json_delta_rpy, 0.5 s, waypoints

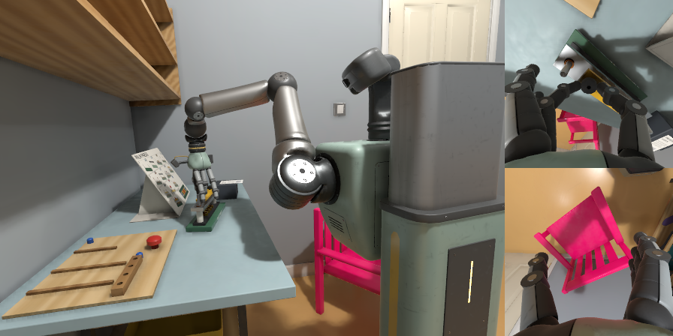R 485 -430 134, 0 0 -100, 0 100 0, 126, tips 0 -75 145, 23 74 147, 0 74 147, -23 74 147. L 417 444 122, 0 0 -100, 96 28 0, 23, tips 0 21 145, 23 -79 144, 0 -19 146, -23 -82 143. Base. Camera -491 492 338, 95 -26 -15, -27 -96 -6

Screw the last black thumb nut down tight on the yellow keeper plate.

{"right": {"position": {"x": 0.0, "y": 0.7, "z": 0.3}}, "left": {"position": {"x": -0.3, "y": -1.0, "z": -0.1}, "rotation": {"roll": -0.1, "pitch": -0.2, "yaw": 61.1}, "grip": 0.21, "thumb": {"thumb_x": 0.0, "thumb_y": 1.0, "thumb_z": 0.0}, "index": {"index_x": 0.0, "index_y": -5.1, "index_z": -2.4}, "middle": {"middle_x": 0.0, "middle_y": -1.7, "middle_z": 0.1}, "ring": {"ring_x": 0.0, "ring_y": -4.5, "ring_z": -2.3}}, "base": {"forward": 0.0, "left": 0.0, "turn_left": -0.1}}
